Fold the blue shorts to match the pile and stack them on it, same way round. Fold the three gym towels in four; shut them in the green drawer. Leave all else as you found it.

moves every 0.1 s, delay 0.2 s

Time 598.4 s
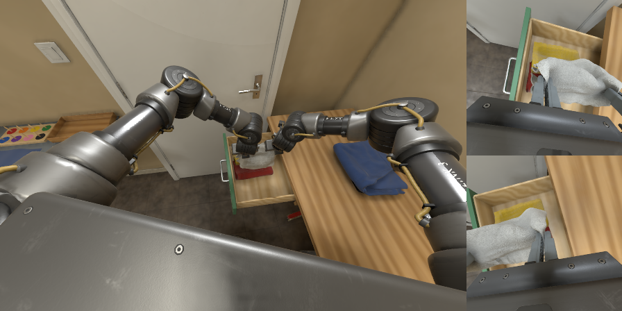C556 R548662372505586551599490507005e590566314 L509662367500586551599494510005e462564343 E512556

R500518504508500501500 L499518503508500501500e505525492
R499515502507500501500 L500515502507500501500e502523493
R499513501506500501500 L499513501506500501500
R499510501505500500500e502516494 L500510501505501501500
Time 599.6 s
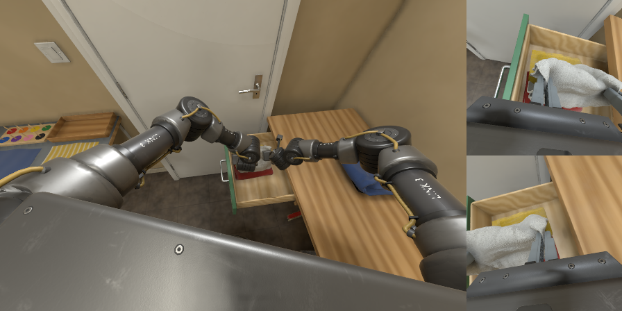C556 R547676376503574568599491505005e591581310 L508676370498574567600495508005e465580337 E512556

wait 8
R500502495 L500501496501500500500
R501504490501501500500 L500503491502500500500
R502506486502501500500 L501506486502500501500
R502506484 L502506484502500501500
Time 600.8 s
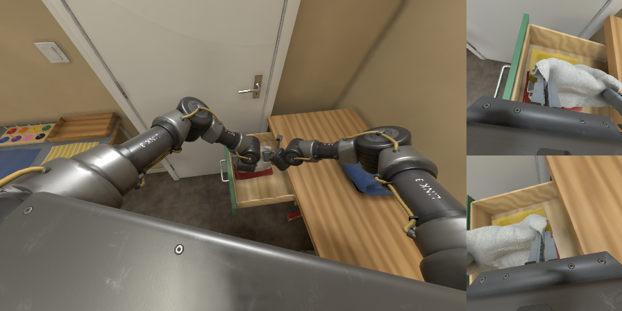C556 R547676374503574567599491505005e592581309 L508676369499574567600495508005e465580337 E512556

R503507481502500500500 L502507481503500501500
R503509478503500500500e513513489 L503509478503500501500
R503510477503501500500e515518485 L503510477503500500500e505521488
R503510477503501500500e514518485 L503510477503500500500e501524487
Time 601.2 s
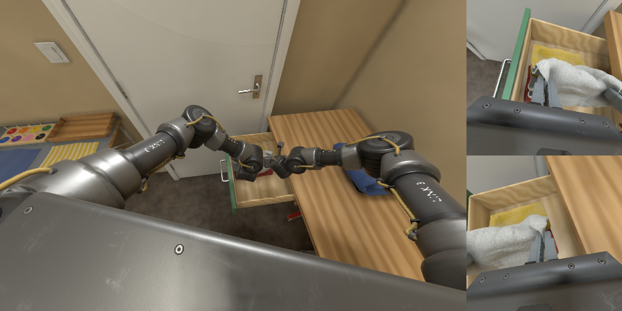C556 R548679368503572570600491504005e594583308 L509679362498572570600495508005e468585334 E512556

R503510478e512516486 L502511477e502523486
R502511478502500500500e510515487 L503511478502500501500
R503512479502500500500e509515487 L503511479
R503511481e507515488 L503511481e502519486
